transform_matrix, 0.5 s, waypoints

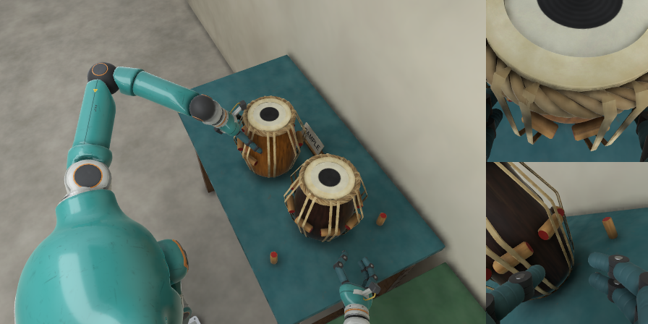R 605 -193 872, 61 76 -22, 63 -64 -44, 43, tips 0 -31 145, 12 29 146, -12 30 147. L 541 297 969, 55 -2 -83, -3 -100 0, 126, tips 0 75 146, 12 -74 147, -12 -74 147. Base. Camera 204 -412 1919, 23 53 -81, 87 -49 -7
right matrix: 0.474 0.633 0.612 0.605 -0.130 -0.637 0.760 -0.193 0.871 -0.440 -0.220 0.872; gripper: 0.043; thumb: 0.000 -0.031 0.145; index: 0.012 0.029 0.146; middle: -0.012 0.030 0.147
left matrix: 0.834 -0.031 0.552 0.541 -0.027 -1.000 -0.015 0.297 0.552 -0.002 -0.834 0.969; gripper: 0.126; thumb: 0.000 0.075 0.146; index: 0.012 -0.074 0.147; middle: -0.012 -0.074 0.147
base: 0.000 0.000 0.000

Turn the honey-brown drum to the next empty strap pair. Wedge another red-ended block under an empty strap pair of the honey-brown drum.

right matrix: 0.189 0.697 0.692 0.718 0.311 -0.711 0.631 -0.168 0.931 0.096 -0.351 0.863; thumb: 0.000 -0.031 0.146; index: 0.012 0.028 0.147
left matrix: 0.833 -0.032 0.552 0.541 -0.027 -0.999 -0.016 0.297 0.552 -0.002 -0.834 0.969; thumb: 0.000 0.075 0.145; index: 0.012 -0.075 0.147; middle: -0.012 -0.074 0.146
